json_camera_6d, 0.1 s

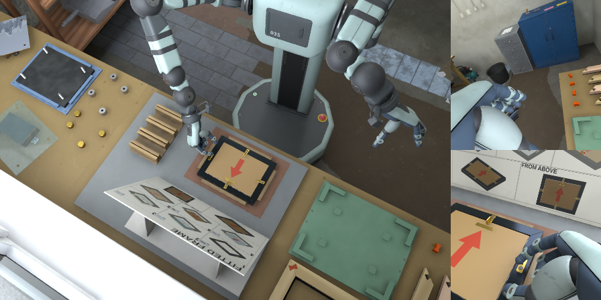R -45 -10 1321, 70 42 58, -47 88 -6, 12, tips 13 20 105, 20 59 105, 5 30 61, -8 34 56. L 411 -17 939, 6 74 67, -100 4 5, 81, tips 13 10 103, 18 -89 104, 3 -89 105, -11 -90 102. Base. Camera 1265, -6 -39 -92
{"right": {"position": [-0.045, -0.010, 1.321], "rotation": [0.535, 0.231, -0.813, -0.473, 0.879, -0.062], "gripper": 0.012, "thumb": [0.013, 0.020, 0.105], "index": [0.020, 0.059, 0.105], "middle": [0.005, 0.030, 0.061], "ring": [-0.008, 0.034, 0.056]}, "left": {"position": [0.411, -0.017, 0.939], "rotation": [-0.010, 0.669, -0.743, -0.998, 0.039, 0.049], "gripper": 0.081, "thumb": [0.013, 0.010, 0.103], "index": [0.018, -0.089, 0.104], "middle": [0.003, -0.089, 0.105], "ring": [-0.011, -0.090, 0.102]}, "base": [0.000, 0.000, 0.000]}

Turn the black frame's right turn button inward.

{"right": {"position": [-0.066, -0.003, 1.329], "rotation": [0.536, 0.232, -0.812, -0.474, 0.879, -0.062], "gripper": 0.011, "thumb": [0.013, 0.020, 0.105], "index": [0.020, 0.058, 0.106], "middle": [0.005, 0.030, 0.061], "ring": [-0.008, 0.034, 0.056]}, "left": {"position": [0.411, -0.017, 0.939], "rotation": [-0.010, 0.669, -0.743, -0.998, 0.039, 0.048], "gripper": 0.081, "thumb": [0.013, 0.010, 0.103], "index": [0.018, -0.089, 0.104], "middle": [0.003, -0.089, 0.105], "ring": [-0.011, -0.090, 0.102]}, "base": [0.000, 0.000, 0.000]}
